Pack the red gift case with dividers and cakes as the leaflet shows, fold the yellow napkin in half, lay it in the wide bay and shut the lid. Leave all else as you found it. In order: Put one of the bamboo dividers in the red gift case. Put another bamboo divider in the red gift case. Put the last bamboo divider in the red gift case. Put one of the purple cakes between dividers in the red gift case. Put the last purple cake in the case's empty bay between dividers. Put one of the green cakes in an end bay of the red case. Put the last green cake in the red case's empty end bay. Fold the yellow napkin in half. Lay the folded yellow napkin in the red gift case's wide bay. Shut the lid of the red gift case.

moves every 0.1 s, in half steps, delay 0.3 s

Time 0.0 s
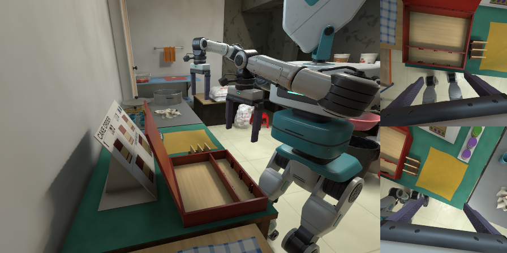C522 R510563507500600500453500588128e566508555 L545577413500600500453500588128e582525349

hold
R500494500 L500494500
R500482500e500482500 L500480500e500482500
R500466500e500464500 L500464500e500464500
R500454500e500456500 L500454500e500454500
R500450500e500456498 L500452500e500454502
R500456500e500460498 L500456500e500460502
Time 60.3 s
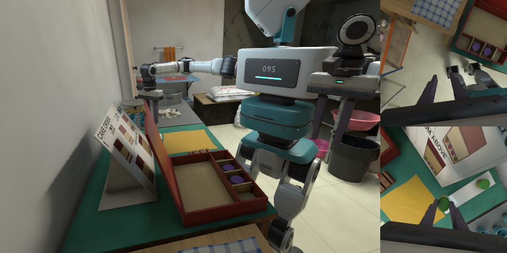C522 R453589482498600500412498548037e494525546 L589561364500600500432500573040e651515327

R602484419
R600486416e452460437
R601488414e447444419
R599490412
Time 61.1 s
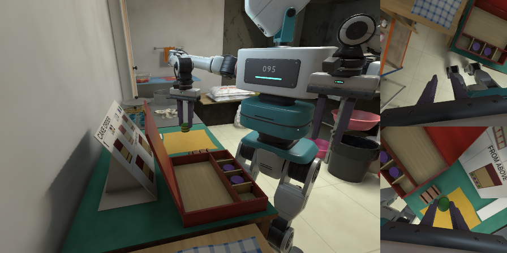C522 R497584447498600501412498548037e476509518 L589561364500600500432500573040e651515327

R601544437e496490351
R593550446e506508363
R572548460e511518394
R547542476e510520431
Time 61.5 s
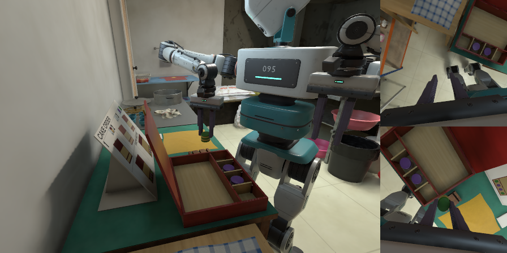C522 R521592430499600501412498548037e472503486 L589561364500600500432500573040e651515327

R524524488
hold
R502502498
hold
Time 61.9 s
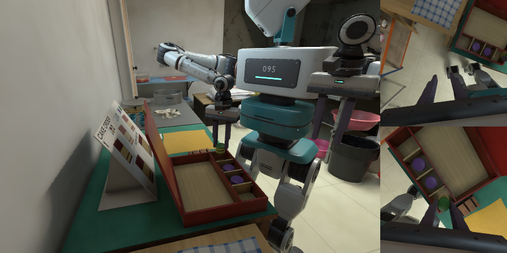C522 R529599425499600500412499548037e474506469 L589561364500600500432500573040e651515327

R500504500
R500518500
R500534502
R500540502
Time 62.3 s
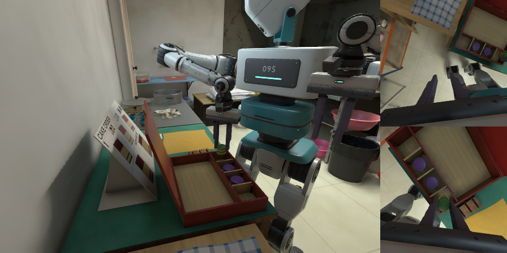C522 R529600425500600500412500548037e474507469 L589561364500600500432500573040e651515327

R500540500
R502540500
R502534500
R500520500
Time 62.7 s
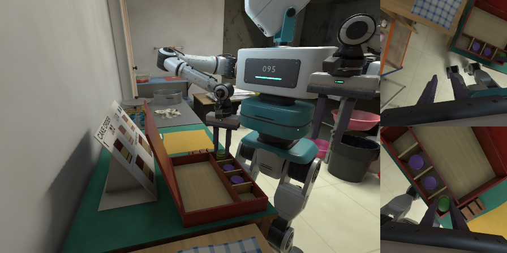C522 R529608425500600500412500548037e473512467 L589561364500600500432500573040e651515327

R500506500500500500514
hold
hold
hold
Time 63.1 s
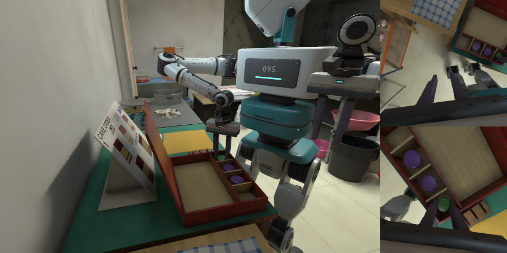C522 R530613425500600500412500548037e473516465 L589561364500600500432500573040e651515327

hold
hold
R498472500 L477498516
R493444503 L453494536
R472438517e490454555 L446482553
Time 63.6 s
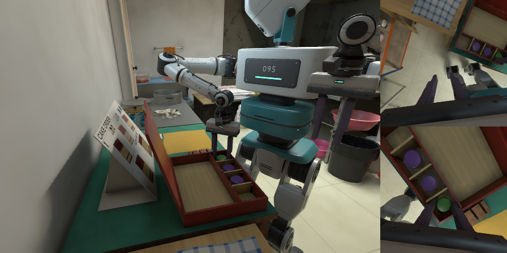C522 R530613425500600500412500548051e473515465 L589561364500600500432500573040e651515327

R447446533500500500506e488462587 L460470556
R422466551e486482625 L504464511
R406486562e492504649 L546468459
R399496565e505518653 L555484445
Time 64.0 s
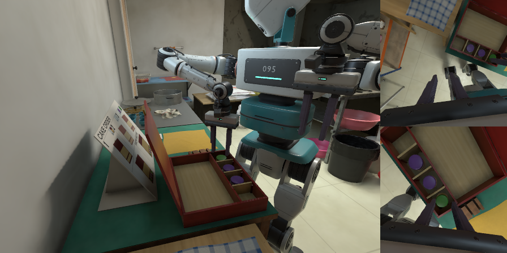C522 R525601428500600500412500548051e472507477 L580558373500600500432500573040e632510325

R397504567500498502500e521528644 L540500456
R393508566498494502500e535534634 L518504477
R393508566497494504500e544538620 L505502493
R395506566495494505500e552550607 L500500498
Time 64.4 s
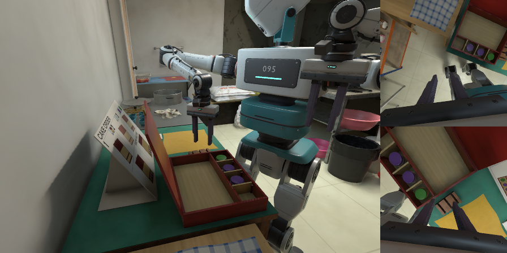C522 R505598441500600499412501548057e473511511 L588553366499600500432499573040e648512327

R394504568495492505500
R394500572497492506500
R396496571497492506500
R398494571495492503500
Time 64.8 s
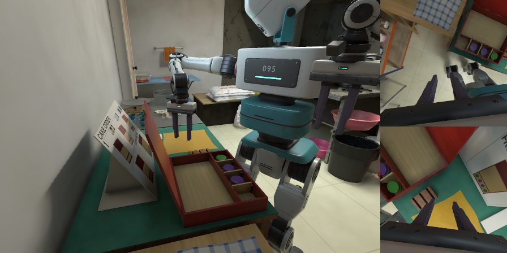C522 R482599456499600495410502543057e485521536 L589553364500600500432500573040e649513327

R396492573495494503500
R394494570497494506500
R393496564497492506500
R390504556495492503500
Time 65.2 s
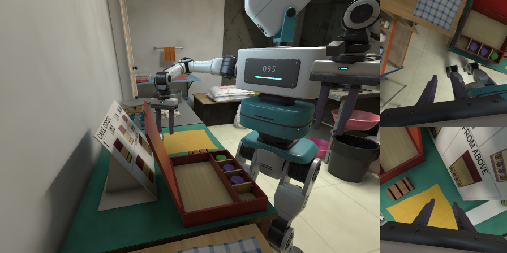C522 R459598472498599490407502538057e495526547 L589553364500600500432500573040e649513327

R386510545495494503500
R380514533495494505500
R378514521497494506500
R381508505499496504500e436470415 Le502500500
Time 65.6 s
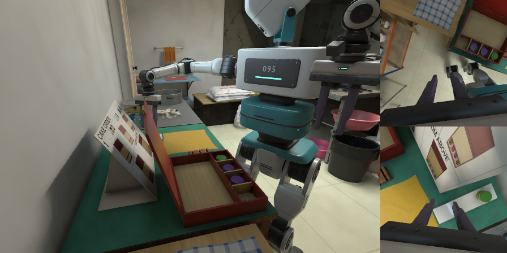C522 R436598486497599486405502533057e492524545 L589553364500600500432500573040e649513327

R392502493e435474399
R413504486e451492408
R444520486e466510427
R469516490e485508459
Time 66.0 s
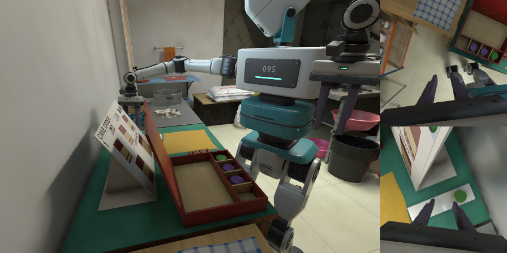C522 R407600490496598483404502529057e479519527 L589553364500600500432500573040e649512327

hold
hold
hold
R498522500
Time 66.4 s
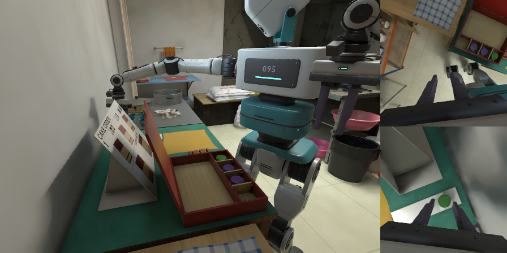C522 R400603488496599483404501529057e474520517 L589553364500600500432500573040e649512327

R498542502
R500548502
R500540500
R500522500
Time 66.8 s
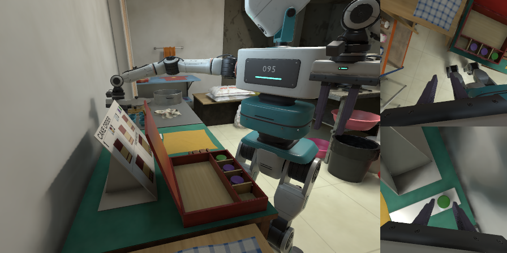C522 R400606488495599484404500529057e474522515 L589553364500600500432500573040e649512327

R500506500
hold
R500500500500500502479
hold
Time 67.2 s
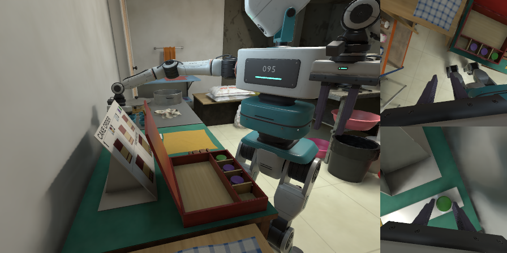C522 R399613488495599484404500529057e473525514 L589553364500600500432500573040e649512327

hold
hold
hold
hold
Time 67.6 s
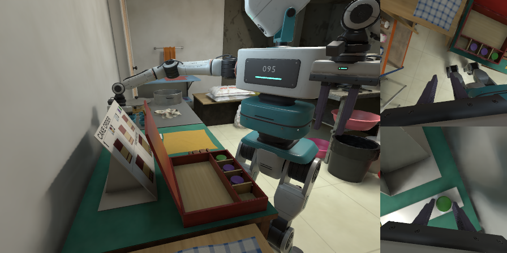C522 R399613488494598483404499529051e474525515 L589553364500600500432500573040e649512327

hold
R500500500500500500496
hold
hold
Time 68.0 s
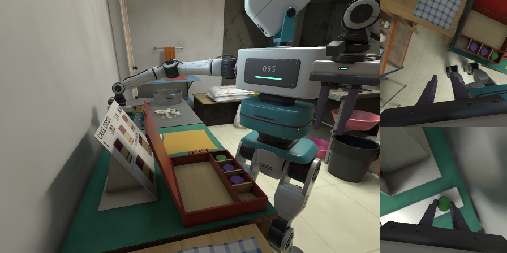C522 R399613488494598483404500529038e474525515 L589553364500600500432500573040e649512327

R500468500
R504436501
R530422503
R558424504e538466580
R584442507
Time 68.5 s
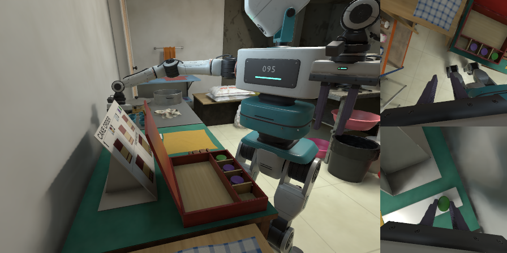C522 R400606488494598483404499529037e475522518 L589553364500600500432500573040e649512327

R604464509
R615476502
R624480490
R623482469
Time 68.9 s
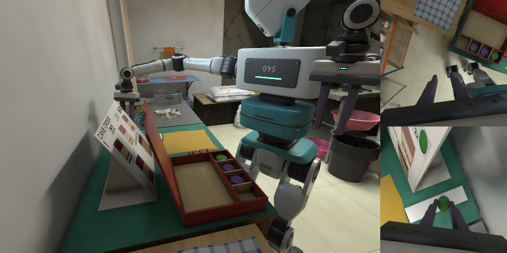C522 R417593490494598484404499529037e486520538 L589553364500600500432500573040e649512327

R619486450501500496500
R612488433501502496500
R604490419499504496500
R595492409499504496500
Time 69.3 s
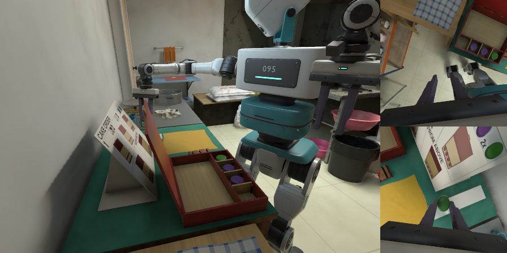C522 R443589483493598484405498530037e498528550 L589553364500600500432500573040e649512327

R589492402499504496500
R583492397500506498500
R582494395500506498500e436450426
R582494395498504498500e437438411
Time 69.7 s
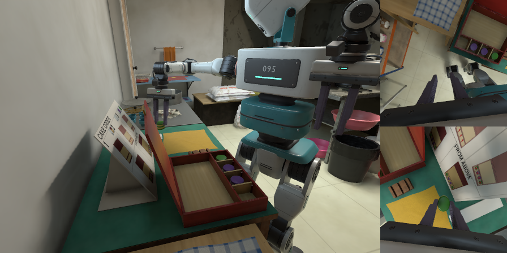C522 R464587464493598484406499533037e494525546 L589553364500600500432500573040e649512327

R582494395498504498500e439438396
R582496397498506498500e447444375
R584498395499504496500e457448364
R584498395499504496500e473448357
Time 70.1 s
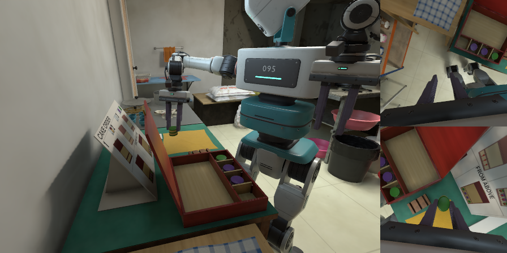C522 R481585441492598484407498537037e479512526 L589553364500600500432500573040e649512327

R585500397498506498500
R585502397
R587506398498504498500
R587512400498506498500e530490355
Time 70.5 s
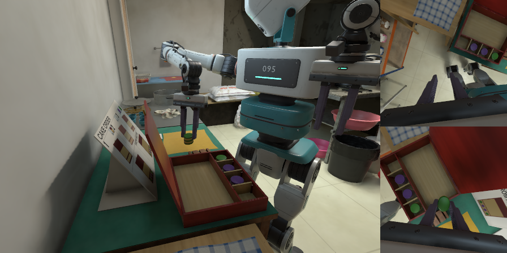C522 R499585418492598485409499541037e473501494 L589553364500600500432500573040e649512327

R589518400498506498500e541496363
R589524402498504498500e552508369
R588530404498504498500e560516379
R586534408498504498500
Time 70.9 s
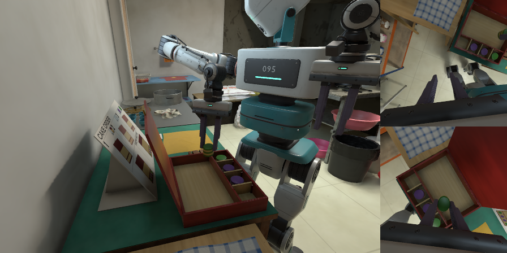C522 R518587396492598485411499545037e478498462 L589553364500600500432500573040e649512327

R581538413498504498500
R565538430
R547536452
R527524472498500500500
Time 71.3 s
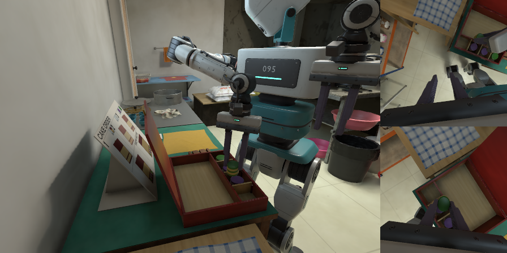C522 R538595374492599485412500548037e492504438 L589553364500600500432500573040e649512327

R510510488
hold
hold
R500518498
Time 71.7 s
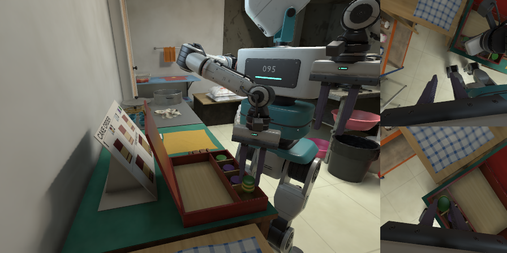C522 R542599369491598485412500548037e499508430 L589553364500600500432500573040e649512327

R500536498
R500542498e506522491
R500542498e505518493
R500540500e505518493
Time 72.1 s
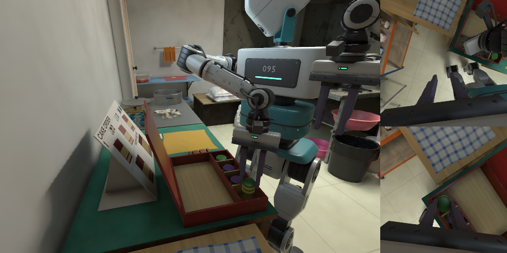C522 R542603369492598485412500548037e499511430 L589553364500600500432500573040e649512327

R500534500
R500520500500502500500
R500508500500502500514
R500500500
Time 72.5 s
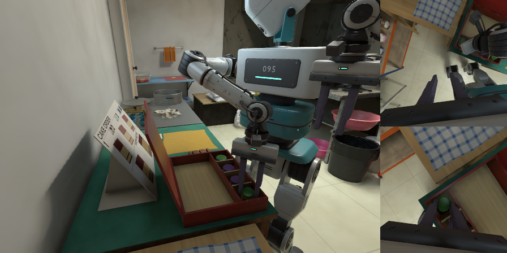C522 R542612369492598485412500548037e500515428 L589553364500600500432500573040e649512327

hold
hold
hold
hold
hold
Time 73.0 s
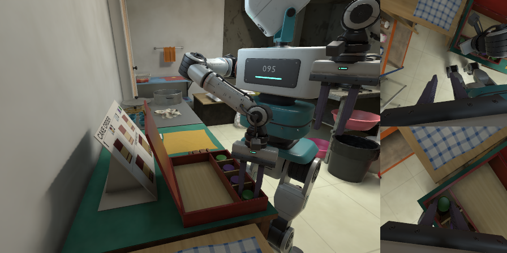C522 R542613369491598485413500549047e500515428 L589553364500600500432500573040e649512327

hold
R500470500 L482492507500486500500
R497440495500498500500 L465492514500472500500
R479430480502488500500 L449522523500458500500
R460434460504476501489 L435558531500444500500
R438452436504468499500 L428570540500438500500
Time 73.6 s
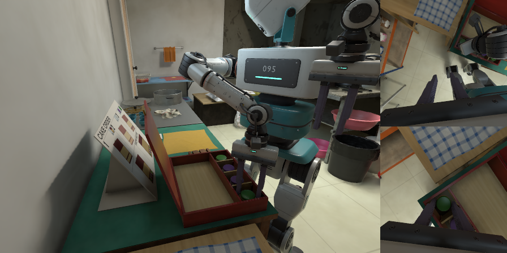C522 R542608369491598485413500548051e499512429 L587552365500600500426500568040e644511326

R423468419504464499500e508512491 L422566549500436502500e405500499
R415478418506462501500e522518482 L423558557500438502500
R414476424504462503500e529524475 L426552562500438502500
R410464449504460503500e519514487 L426554564500438502500
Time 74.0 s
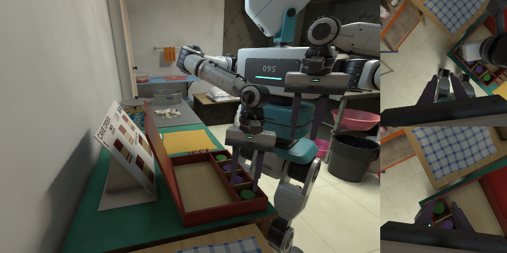C522 R531596358495599487405499531041e499511429 L572564373501600500405501531040e624511325

R404446483504460503500e500496502 L426556564502436502500
R414434525504460503500e468468531 L429560567502436502500
R431430565504460503500e436456560 L432566563500436502500
R449434592504460503500e422458582 L439570556500440502500
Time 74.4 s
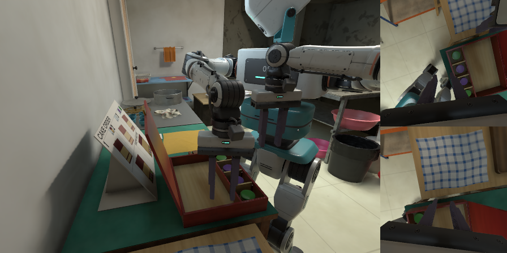C522 R512588345498599490400498501040e502514426 L556576386501600499401501484040e600512330

R459444604504462503500e427460591 L447570545501444504500
R471464615506462501500e434472596 L464560530501456504500
R480484622508460501500e442484599 L481548517500468502500
R488506626508460501500e447498600 L490528508500482500500
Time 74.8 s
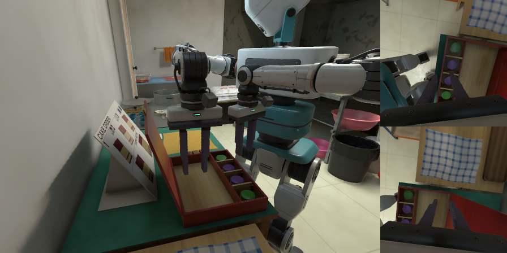C522 R497573360499600492404497471040e487505443 L542591400501600500420501440040e583519339

R496524625508462499500e456508598
R502542622508462499500 L500500500
R505552619508462501500
R505560617506472501500
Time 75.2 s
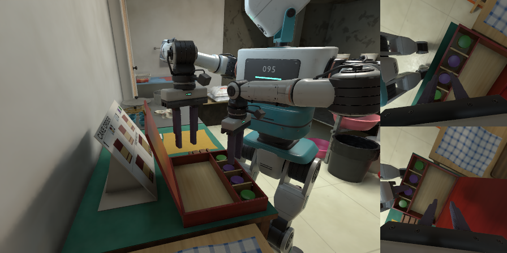C522 R493571387500600495417497444040e475503466 L538600403501600500434500425040e580522342

R508564613504486499500 L500500500
R510564605e492530590
R507562595502498500500e500524581
R505554572
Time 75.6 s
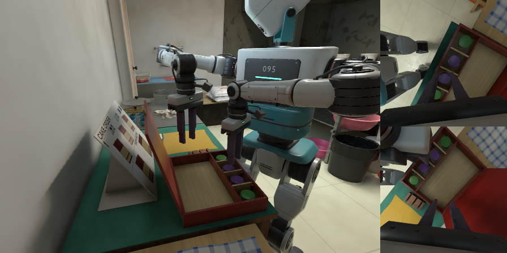C522 R494583413500600499433499426040e470510487 L538600403500600500434500425040e580523342

R504542547
R502524523
hold
hold
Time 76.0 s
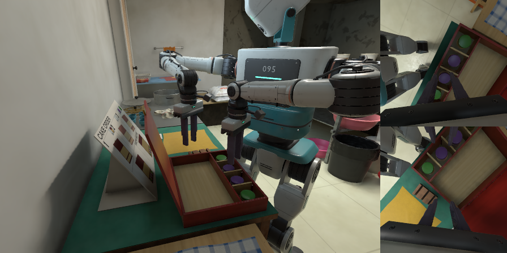C522 R496595431500600499434499425040e471515502 L538600403500600500434500425040e580523342

R500500500
B500500499
B500500492
B500500477
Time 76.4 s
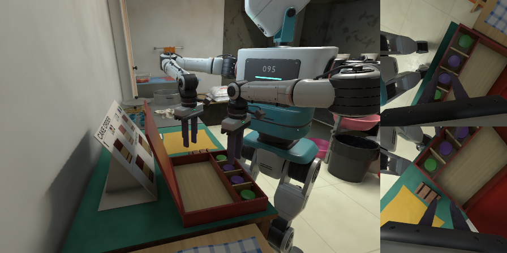C522 R496597433500600500434500425040e471516503 L538600403500600500434500425040e580523342

B500500460
R500500502 B500500447
R500500502 L500500502 B500500439
R500500502 B500500437
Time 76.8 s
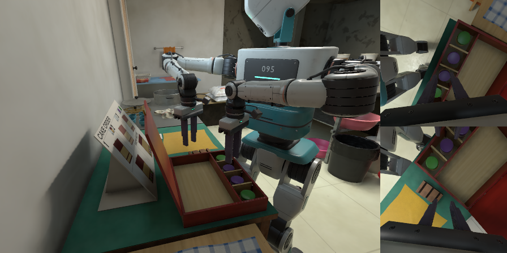C522 R495597440500600500429500430040e474516511 L535600407500600500429500430040e572523343

B500500440
B500500448
B500500460
R500500498 B500500477
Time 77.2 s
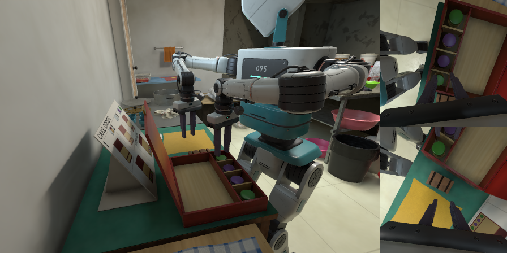C522 R494597462500600500416500446040e487516534 L526600422500600500416500446040e552523350

B499500490
L500500498 B496500487
B492500471
B488500454
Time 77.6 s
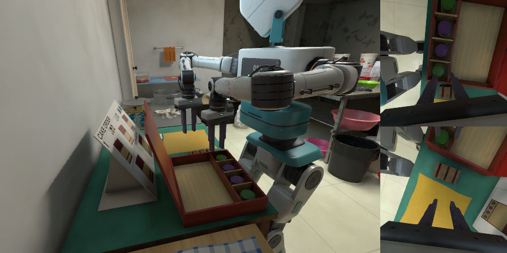C522 R495598469500600500412500452040e495516543 L524600426500600500412500452040e543523354

L499500504 B485501442
L500500502 B483501437
B484501439
B486501446
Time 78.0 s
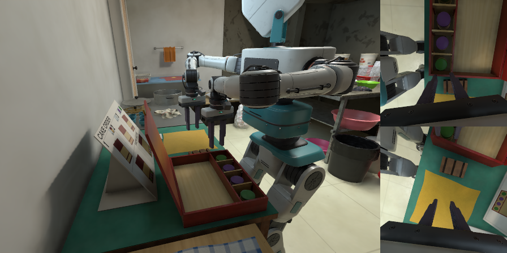C522 R504598486500600500406500466040e511516557 L526600440500600500406500466040e535523364

B489501458
B493500474
hold
R498500498 L498500498
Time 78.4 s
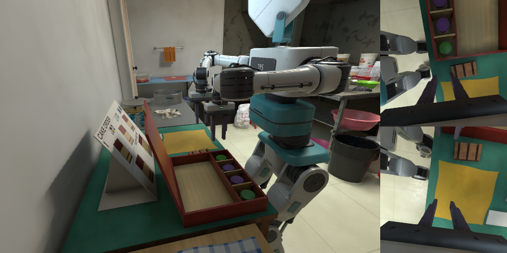C522 R515597501500600500402500479040e536516572 L530600452500600499402500480040e527523377

hold
hold
hold
R493480519 L498482510
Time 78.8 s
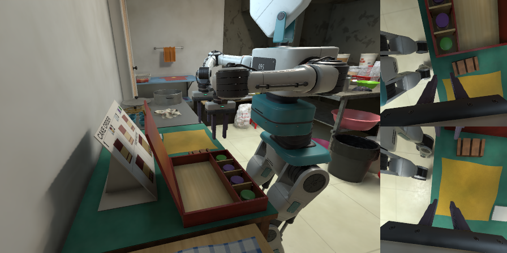C522 R516597502500600500402500481040e538516573 L531600453500600500402500481040e527523378

R482460544 L494470521
R472460574 L488494543
R468478598 L483530560
R484512603 L484552556
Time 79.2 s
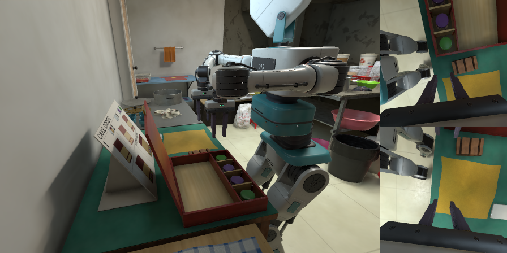C522 R514593507500600500402500481040e542515576 L530596455500600500402500481040e526521380

R505546586 L486556544
R523570529 L491550525
R531580475e485512493 L496540509
R523570461 L498522502
